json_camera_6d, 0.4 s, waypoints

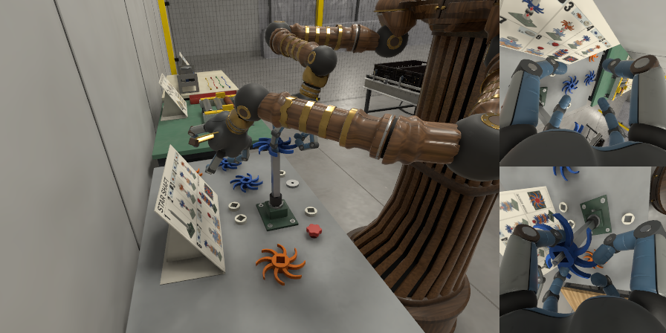R 123 -66 908, -30 84 46, 61 54 -58, 66, tips 0 -51 178, 34 0 132, 0 34 132, -54 2 179. L -105 -45 836, -40 34 85, -88 -40 -25, 94, tips 0 62 179, 53 0 179, 0 -52 179, -63 0 179. Base. Camera 669, -6 -88 -48
{"right": {"position": [0.123, -0.066, 0.908], "rotation": [0.731, -0.111, 0.674, 0.614, 0.538, -0.577], "gripper": 0.066, "thumb": [0.000, -0.051, 0.178], "index": [0.034, 0.000, 0.132], "middle": [0.000, 0.034, 0.132], "ring": [-0.054, 0.002, 0.179]}, "left": {"position": [-0.105, -0.045, 0.836], "rotation": [-0.258, 0.852, -0.455, -0.881, -0.401, -0.251], "gripper": 0.094, "thumb": [0.000, 0.062, 0.179], "index": [0.053, 0.000, 0.179], "middle": [0.000, -0.052, 0.179], "ring": [-0.063, 0.000, 0.179]}, "base": [0.000, 0.000, 0.000]}

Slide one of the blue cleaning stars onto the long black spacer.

{"right": {"position": [0.127, 0.011, 0.950], "rotation": [0.729, -0.108, 0.676, 0.614, 0.540, -0.576], "gripper": 0.051, "thumb": [0.000, -0.041, 0.175], "index": [0.034, 0.000, 0.132], "middle": [0.000, 0.034, 0.133], "ring": [-0.039, -0.008, 0.175]}, "left": {"position": [-0.105, -0.045, 0.835], "rotation": [-0.258, 0.852, -0.456, -0.881, -0.401, -0.250], "gripper": 0.095, "thumb": [0.000, 0.062, 0.179], "index": [0.052, 0.000, 0.179], "middle": [0.000, -0.052, 0.179], "ring": [-0.063, 0.000, 0.179]}, "base": [0.000, 0.000, 0.000]}
